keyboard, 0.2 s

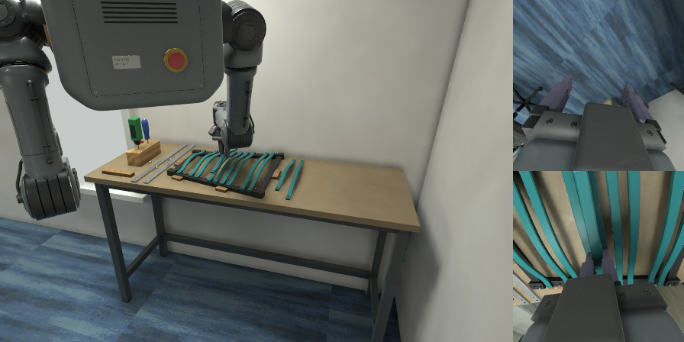R -141 554 1354, 1 100 0, 96 -1 -28, 16. L -621 508 887, 0 100 0, 93 0 38, 94. Base. Camera 641, 0 42 91, 100 0 0

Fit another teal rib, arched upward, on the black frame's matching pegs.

R> a47 w9 x16
